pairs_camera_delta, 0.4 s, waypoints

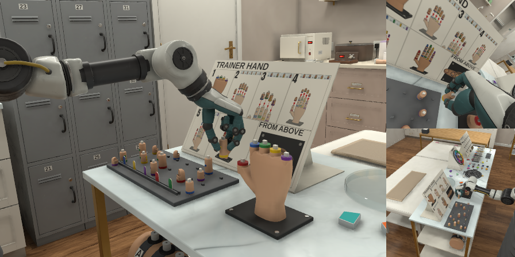R 66 36 810, 5 97 24, 93 -13 33, 10, tips 15 34 124, 24 58 126, 6 60 125, -10 42 56, -22 42 51. Base. Camera 331, -5 -97 -24

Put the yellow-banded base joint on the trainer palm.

position x=+43 y=-62 z=-125 rotation rx=-0.1 ry=-3.2 rz=-0.2 grip=-10 thumb thumb_x=+2 thumb_y=+13 thumb_z=-4 index index_x=-2 index_y=-7 index_z=-3 middle middle_x=+0 middle_y=-6 middle_z=-2 ring ring_x=+0 ring_y=+0 ring_z=+0 little little_x=+0 little_y=+0 little_z=+0 | base forward=+0 left=+0 turn_left=+0.0
